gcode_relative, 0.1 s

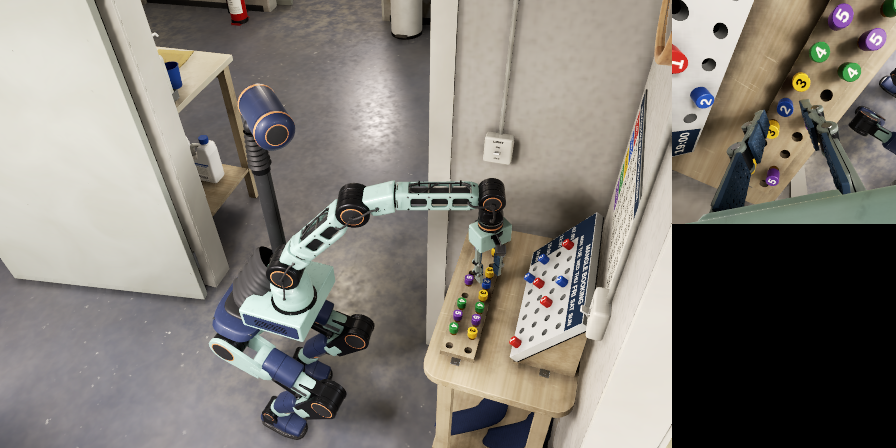R 611 122 871, 5 1 -100, -70 -71 -4, 45. Base. Camera 748 -1003 2115, -34 65 -68, 92 38 -10

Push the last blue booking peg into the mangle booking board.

G91 G1 X0.1 Y0.5 Z-1.4
